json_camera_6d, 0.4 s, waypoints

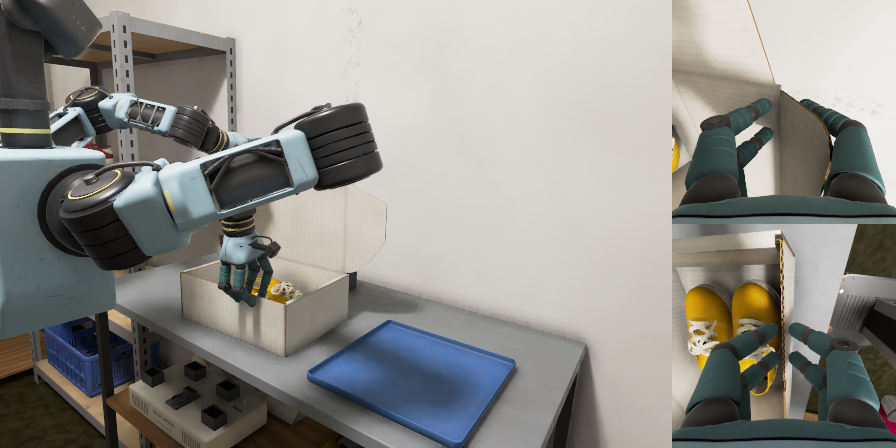R -170 139 849, 6 94 35, -55 32 -77, 10, tips 19 -13 130, 19 13 131, -19 13 130, -19 -13 131. L -187 -139 1053, 49 25 84, 25 -96 14, 27, tips 18 22 131, 19 -21 131, -19 -21 131, -19 27 130. Base. Camera 426, 3 -98 -21
{"right": {"position": [-0.170, 0.139, 0.849], "rotation": [0.834, 0.143, -0.533, -0.549, 0.323, -0.771], "gripper": 0.010, "thumb": [0.019, -0.013, 0.130], "index": [0.019, 0.013, 0.131], "middle": [-0.019, 0.013, 0.130], "ring": [-0.019, -0.013, 0.131]}, "left": {"position": [-0.187, -0.139, 1.053], "rotation": [-0.837, -0.138, 0.530, 0.247, -0.959, 0.139], "gripper": 0.027, "thumb": [0.018, 0.022, 0.131], "index": [0.019, -0.021, 0.131], "middle": [-0.019, -0.021, 0.131], "ring": [-0.019, 0.027, 0.130]}, "base": [0.000, 0.000, 0.000]}

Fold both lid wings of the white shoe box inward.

{"right": {"position": [-0.126, 0.059, 0.834], "rotation": [0.834, 0.143, -0.533, -0.548, 0.323, -0.772], "gripper": 0.026, "thumb": [0.019, -0.021, 0.131], "index": [0.019, 0.021, 0.131], "middle": [-0.019, 0.021, 0.131], "ring": [-0.019, -0.021, 0.131]}, "left": {"position": [-0.213, -0.148, 1.072], "rotation": [-0.838, -0.140, 0.528, 0.395, -0.822, 0.409], "gripper": 0.020, "thumb": [0.019, 0.021, 0.131], "index": [0.019, -0.021, 0.131], "middle": [-0.019, -0.021, 0.131], "ring": [-0.019, 0.021, 0.131]}, "base": [0.000, 0.000, 0.000]}
